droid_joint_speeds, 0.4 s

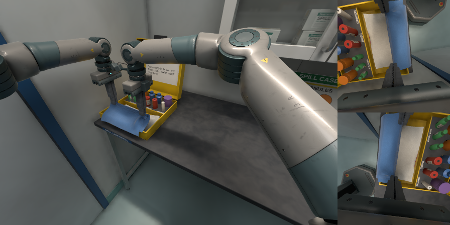R joints 111 -3 -107 65 -64 83 5, 655 100 107, 0 0 -100, 85 -53 0, 2. L joints 109 28 -110 63 -70 88 91, 752 257 108, 0 0 -100, -85 53 0, 2. Torso joints 538. Base. Head -2 36. Camera 144 -2 478, 81 -3 -59, -4 -100 0

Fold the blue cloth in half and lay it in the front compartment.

[-0.07, 0.01, -0.03, -0.11, -0.04, -0.01, -0.12, 1.00, -0.09, -0.14, 0.01, -0.24, -0.01, -0.02, -0.09, 1.00, 0.000, 0.000, 0.000, 0.000, 0.00, 0.00]
